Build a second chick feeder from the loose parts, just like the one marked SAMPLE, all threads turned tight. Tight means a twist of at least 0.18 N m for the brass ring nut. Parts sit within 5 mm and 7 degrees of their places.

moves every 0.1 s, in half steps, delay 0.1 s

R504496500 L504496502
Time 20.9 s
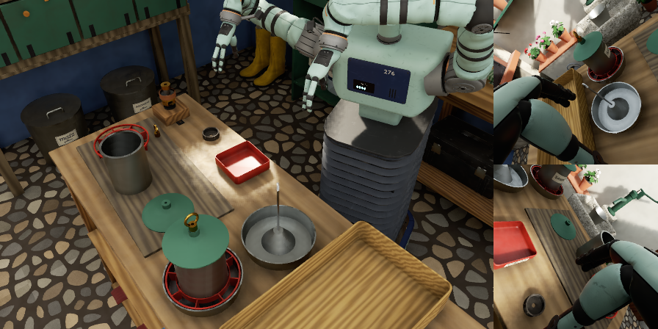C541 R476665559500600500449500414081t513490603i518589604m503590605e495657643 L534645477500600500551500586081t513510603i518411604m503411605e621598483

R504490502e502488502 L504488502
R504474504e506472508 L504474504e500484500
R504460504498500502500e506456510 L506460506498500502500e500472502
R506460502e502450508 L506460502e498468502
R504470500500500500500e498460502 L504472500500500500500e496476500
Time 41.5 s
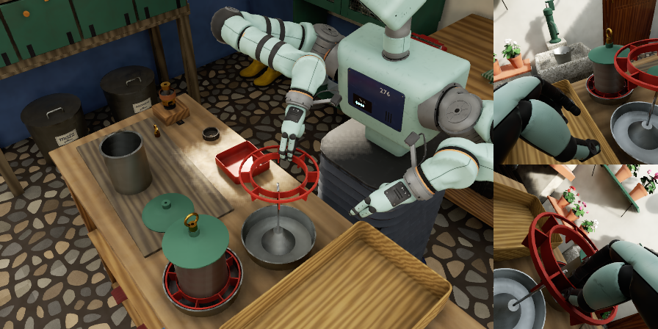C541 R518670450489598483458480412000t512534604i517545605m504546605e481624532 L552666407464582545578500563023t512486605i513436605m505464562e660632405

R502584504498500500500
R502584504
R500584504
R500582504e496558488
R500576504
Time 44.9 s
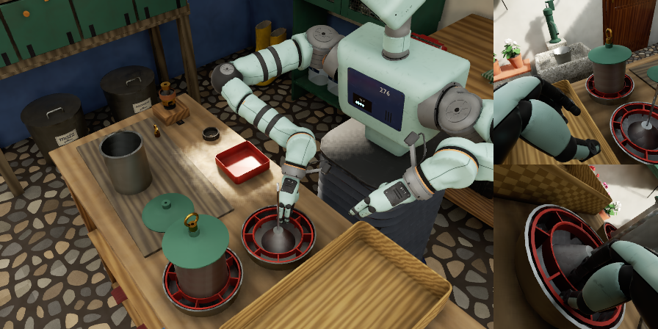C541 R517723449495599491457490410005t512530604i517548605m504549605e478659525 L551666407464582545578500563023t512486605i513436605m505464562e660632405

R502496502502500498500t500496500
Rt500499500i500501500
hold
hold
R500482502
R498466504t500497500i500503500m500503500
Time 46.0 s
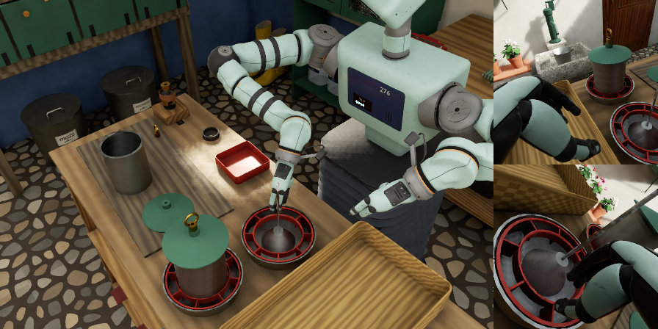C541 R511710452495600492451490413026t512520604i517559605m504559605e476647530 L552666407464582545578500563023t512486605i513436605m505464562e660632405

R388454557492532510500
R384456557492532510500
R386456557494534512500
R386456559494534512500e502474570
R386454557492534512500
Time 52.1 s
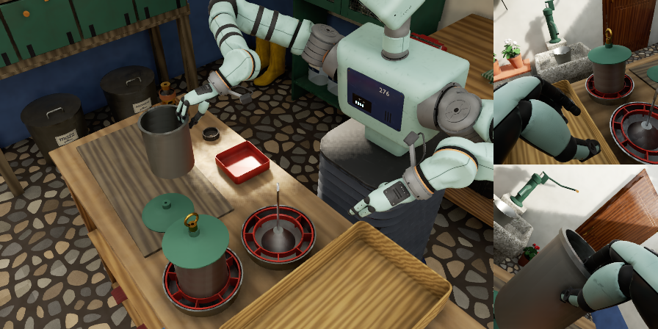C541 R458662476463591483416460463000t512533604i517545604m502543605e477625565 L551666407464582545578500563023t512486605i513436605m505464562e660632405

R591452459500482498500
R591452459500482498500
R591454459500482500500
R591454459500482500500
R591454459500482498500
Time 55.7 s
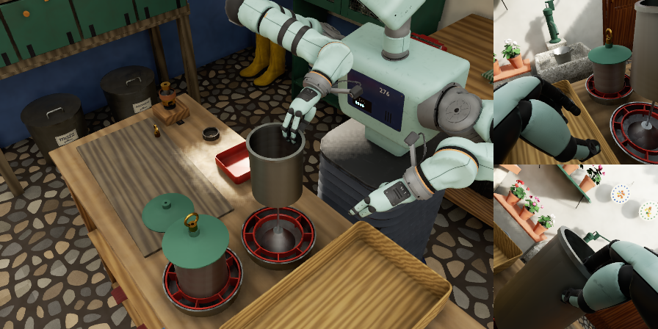C541 R520652445476592470437461433000t511533604i517545604m501543605e493608527 L552666407464582545578500563023t512486605i513436605m505464562e660632405

hold
Rm499493497
R502498506498500502500
R504500508494500504500
R504504508494500504500m500491494
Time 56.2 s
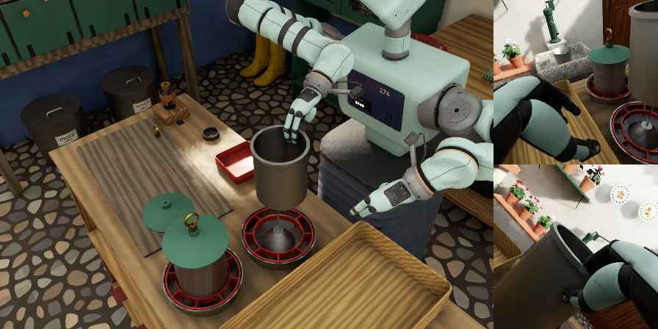C541 R520652445475592469437460433000t510533604i517544604m503544607e493608527 L552666407464582545578500563023t512486605i513436605m505464562e660632405

R502506506498500504500
R500506504
R500506504
R500506504t504519492m501490494
R502506504
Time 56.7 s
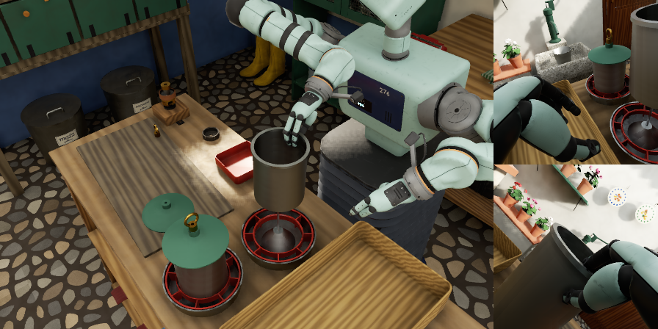C541 R521655446473591468438458434000t509533604i517544604m503544606e493609526 L552666407464582545578500563023t512486605i513436605m505464562e660632405

R502506504
R500504504t505519492m503489494
R500502504
hold
hold
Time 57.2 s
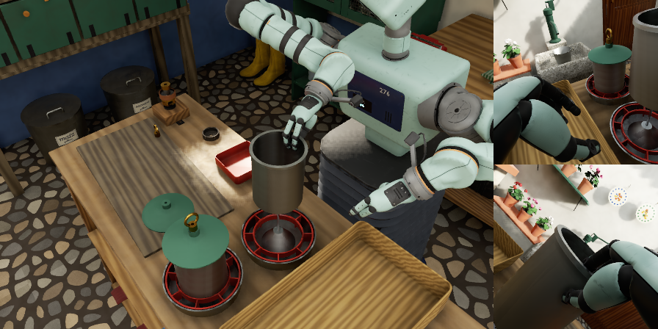C541 R521657446473591468438458434000t510533604i517544604m501543606e493610525 L552666407464582545578500563023t512486605i513436605m505464562e660632405

hold
R500512504
R500532504
R502552504
R502566504
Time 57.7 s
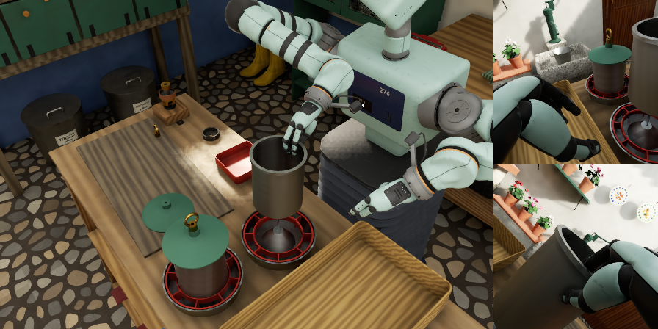C541 R521662446473591467438458434000t510533604i517544604m501543606e492611523 L552666407464582545578500563023t512486605i513436605m505464562e660632405

R500574504
R500576504
R502576504
R502572504
R500560504
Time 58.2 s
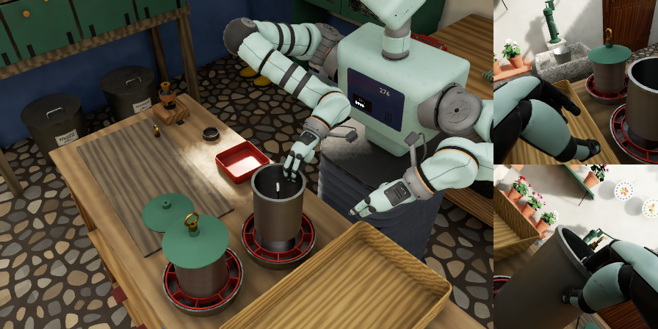C541 R521684446473591468438458434000t510533604i517544604m501543606e491623515 L552666407464582545578500563023t512486605i513436605m505464562e660632405

R500548506
R502536506
R502524504t504515494i500493497m503491495
Rt501505498i500498499m501497498
R500498504t500499500i500501500m499500500
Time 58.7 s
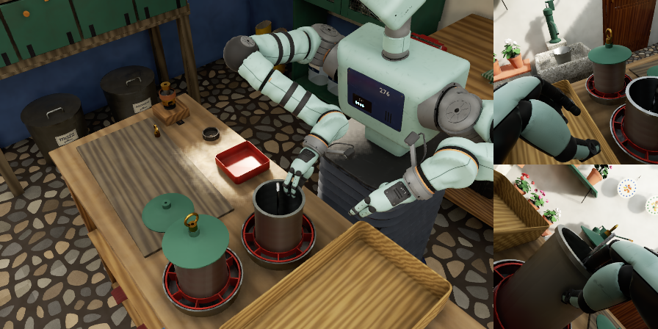C541 R521696446473591468438458434000t510533604i517544604m502543606e490632510 L552666407464582545578500563023t512486605i513436605m505464562e660632405

Rt500499500i500501500m499501500
R500498502500500498500t500498500i500502500m499502500
Rt500498500i500502500m500503500
Rt501495500i500506500m499508499
Rt502491500i500511501m500513499
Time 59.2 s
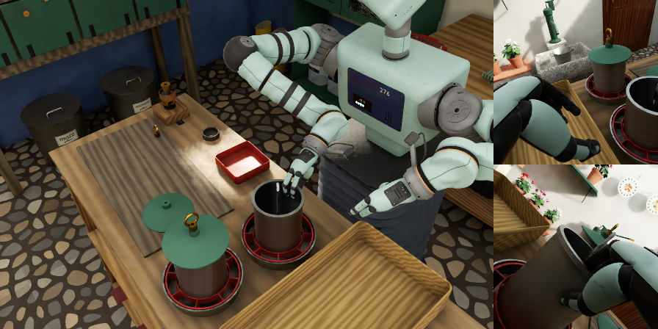C541 R521696446474591468438458434004t510530604i517547604m501546606e490633511 L552666407464582545578500563023t512486605i513436605m505464562e660632405

Rt502493500m501510499
Ri501505500m502506500
Rt501498500i501501500m502501500
hold
R500496504
Rm501500500
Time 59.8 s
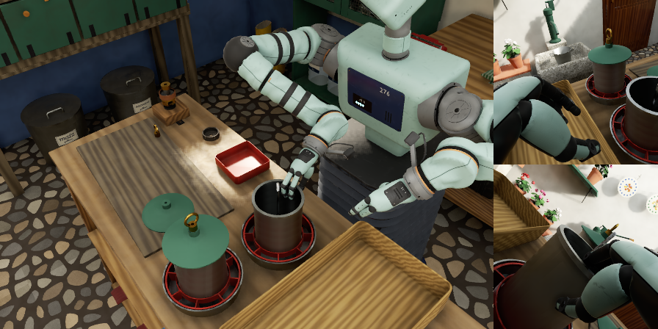C541 R521696446474591468438458434022t512522604i518556605m503557605e490633511 L552666407464582545578500563023t512486605i513436605m505464562e660632405

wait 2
R502482502
R502464502t500497500i500504500m500503500
R500446504t500493500i500507500m500507500
R500428504500504500500
R500408502504510498500
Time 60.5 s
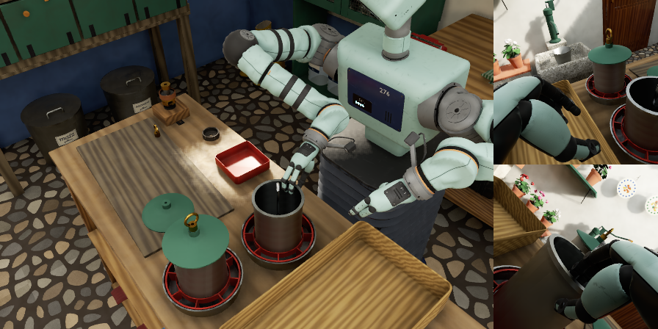C541 R521689446474591467438458434027t512520604i518559605m504559605e490628513 L552666407464582545578500563023t512486605i513436605m505464562e660632405

R492398502508516494500
R452418509510522490500
R410448517510528488500
R383490521510528488500
R375528524508526488500
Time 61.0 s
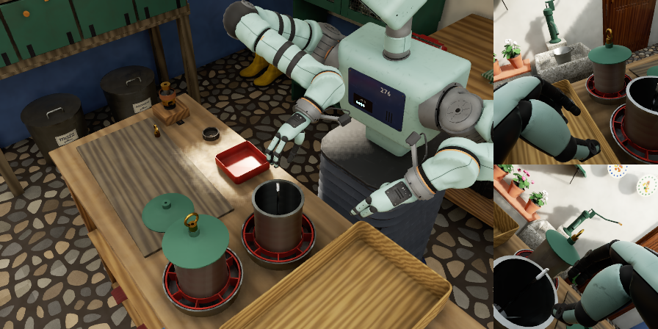C541 R514669447475594477426466442036t512515604i518563605m504564605e490615524 L552666407464582545578500563023t512486605i513436605m505464562e660632405

R375548524506526488500
R379554523506526488500
R381556523506526488500
R381556523506526488500
R379556523506526488500
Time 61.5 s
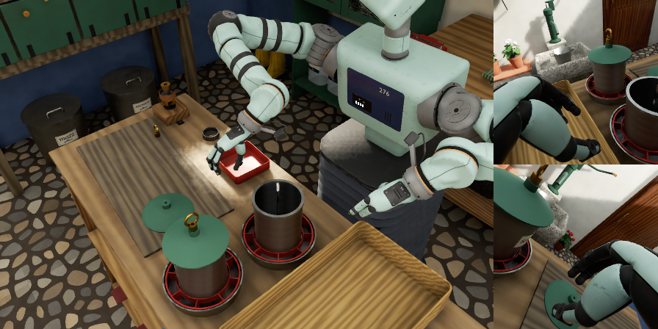C541 R476681454485598490409482463036t512515604i518563605m504564605e479627536 L552666407464582545578500563023t512486605i513436605m505464562e660632405

R379558523506526488500
R379558523504524488500
R385556523504524490500
R405554521504520492500
R430552514502514494500
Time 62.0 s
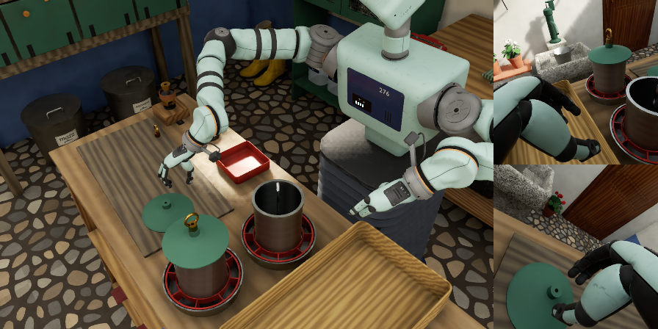C541 R443697460497600498401497485036t512515604i518563605m504564605e475641538 L551666407464582545578500563023t512486605i513436605m505464562e660632405

R462544507502508498500
R488534502
R500516502
R502504502498500502500
hold
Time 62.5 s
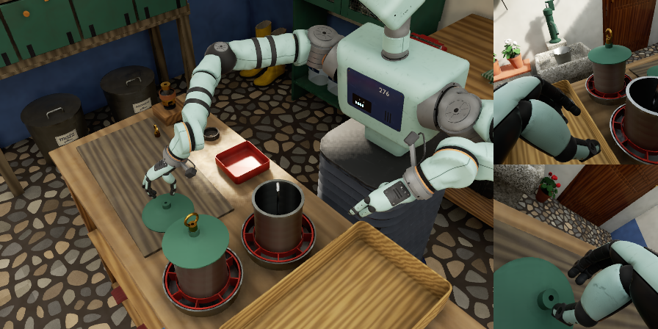C541 R433708462500600501400500492036t512515604i518563605m504564605e474648535 L552666407464582545578500563023t512486605i513436605m505464562e660632405

hold
hold
hold
R502496500
R504496500
hold
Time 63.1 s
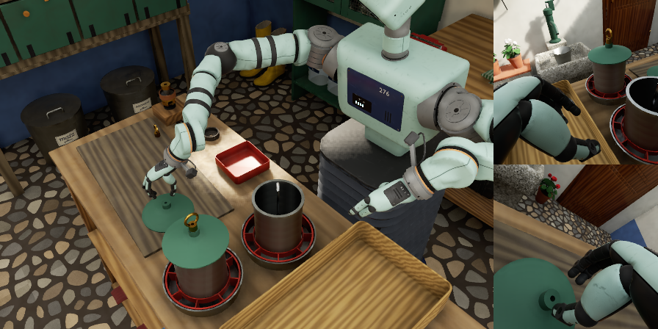C541 R433709461500600500400500492036t512515604i518563605m504564605e474648535 L552666407464582545578500563023t512486605i513436605m505464562e660632405

hold
hold
R500510502
R500522504t500503500i500497500m500498500
R500528504t500505500i500495500m500495500
R500532504
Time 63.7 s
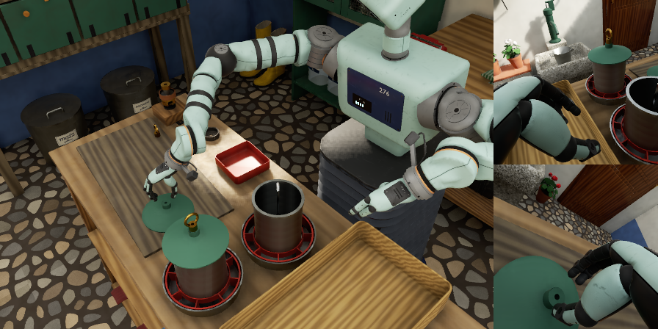C541 R433711461500600500400500492035t512515604i518563605m504564605e474650535 L552666407464582545578500563023t512486605i513436605m505464562e660632405

R502530504t500504500i500495500m500496500
R502520502t500504500i500495500m500496500e504508490
R502510502i500495500m500496500
Rt500503500i500495500m500496500
Rt500504500i500499500m500496500
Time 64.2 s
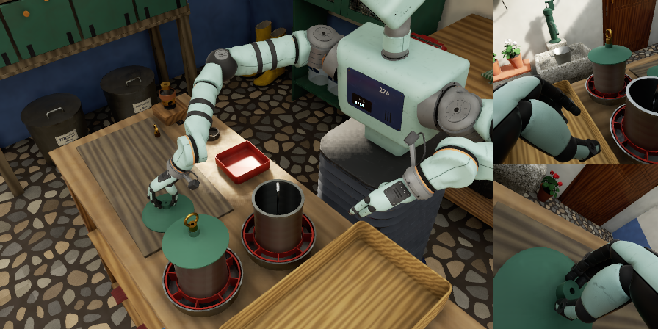C541 R433718461500600500400500492022t512522604i518555605m504557605e475653534 L552666407464582545578500563023t512486605i513436605m505464562e660631405

Rt500499500m500495500
Rt500501500i500498500m499500500
Rt501507498i499493498m500499499
R500494504t501511498i499493498
R502482504t501508498i499495498
R504462500500498500500t501509498i500494498m500498499
R518436495500490500500t501510497i500492498m500497499
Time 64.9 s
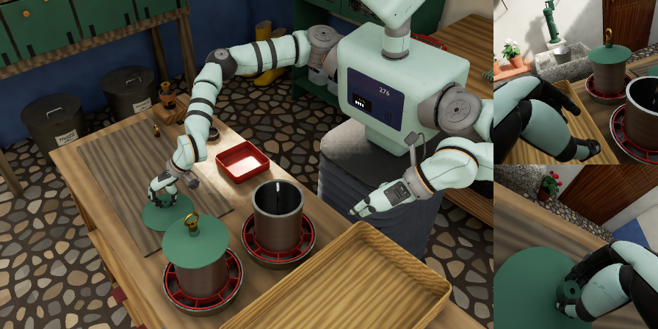C541 R433717462500600500400500492019t512523604i517554605m503555605e475652534 L551666407464582545578500563023t512486605i513436605m505464562e660632405

R534414491500480500500t501511497i500491498
R552398485500468498500t501513496i499490497m500496499
R563390480502460498500t501514496i499489497
R569386478502456500500t502515495i499489496
R571386478502454500500
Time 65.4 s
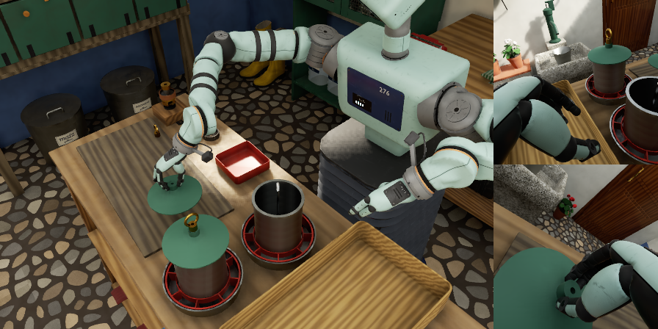C541 R444694458500600500405500470018t512524604i518554606m503554605e474640539 L552666407464582545578500563023t512486605i513436605m505464562e660632405

R575388476502454500500t502515496
R579394474500454498500
R593412469500452498500e516460490
R611434465502452500500e517466477
R621458461502454500500
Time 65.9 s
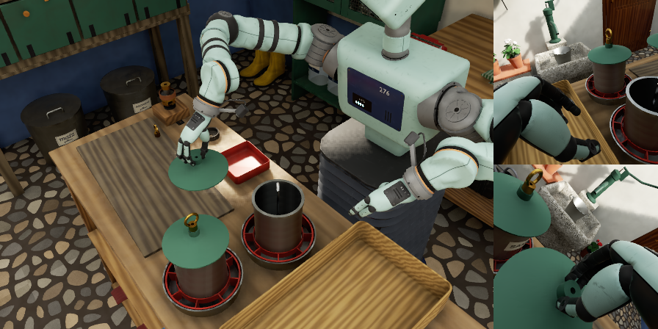C541 R466667450499600501427500432018t512524604i518554605m503554605e477628541 L552666407464582545578500563023t512486605i513436605m505464562e660632405

R625474458500454498500
R625486460500454500500
R621492463500456500500
R605500467500462498500
R581508476500470498500
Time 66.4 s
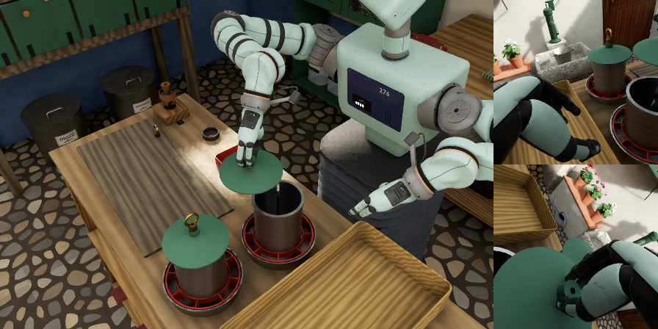C541 R496661440497600502458500409018t512524604i518554605m503554605e482625529 L552666407464582545578500563023t512486605i513436605m505464562e660632405

R548518487500482500500
R520524497
R506516502
R502502502498498498500
hold
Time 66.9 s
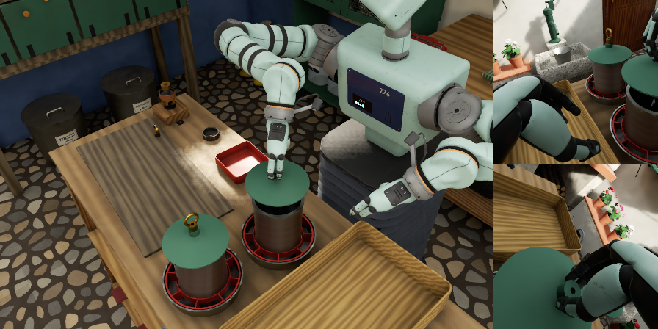C541 R510666435497600502476501403018t512524604i518554605m503554605e484627523 L552666407464582545578500563023t512486605i513436605m505464562e660632405

R502496504500500500500
hold
R500498504
R500508506498500498500
R500518508
